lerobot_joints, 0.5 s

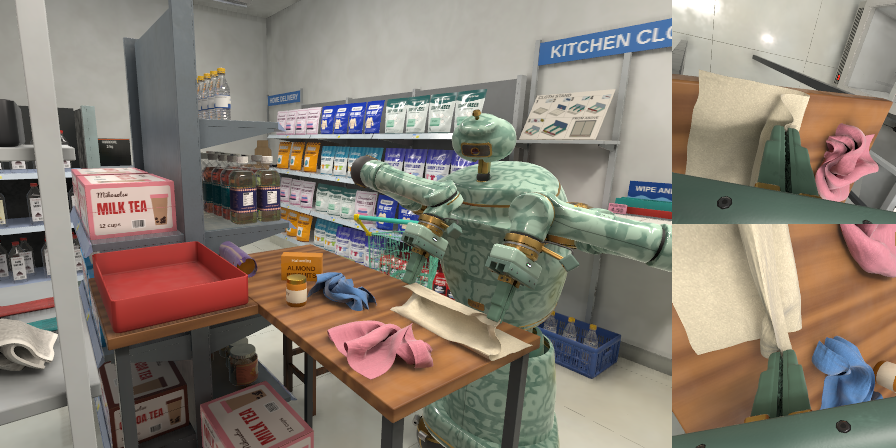R joints 133 0 -98 99 -129 101 -21, 541 76 62, 47 0 -88, 88 1 47, 1. L joints 110 72 -73 128 108 -105 -2, 553 310 64, 47 1 -88, 88 0 47, 2. Torso joints 106. Base. Camera 1200 712 374, -56 -80 -20, -82 57 2
{"right_j1.pos": 133.4, "right_j2.pos": -0.3, "right_j3.pos": -97.7, "right_j4.pos": 99.4, "right_j5.pos": -129.4, "right_j6.pos": 100.6, "right_j7.pos": -21.2, "right_grip.pos": 1, "left_j1.pos": 110.0, "left_j2.pos": 71.8, "left_j3.pos": -73.1, "left_j4.pos": 128.2, "left_j5.pos": 108.3, "left_j6.pos": -104.8, "left_j7.pos": -1.5, "left_grip.pos": 2, "t1.pos": 105.7, "forward.pos": 0.0, "left.pos": 0.0, "turn_left.pos": 0.0}

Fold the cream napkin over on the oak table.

{"right_j1.pos": 131.7, "right_j2.pos": -1.2, "right_j3.pos": -98.9, "right_j4.pos": 104.8, "right_j5.pos": -131.8, "right_j6.pos": 101.1, "right_j7.pos": -14.9, "right_grip.pos": 0, "left_j1.pos": 106.2, "left_j2.pos": 76.0, "left_j3.pos": -73.9, "left_j4.pos": 134.8, "left_j5.pos": 103.5, "left_j6.pos": -101.1, "left_j7.pos": -0.1, "left_grip.pos": 0, "t1.pos": 105.7, "forward.pos": -0.1, "left.pos": 0.0, "turn_left.pos": 0.0}
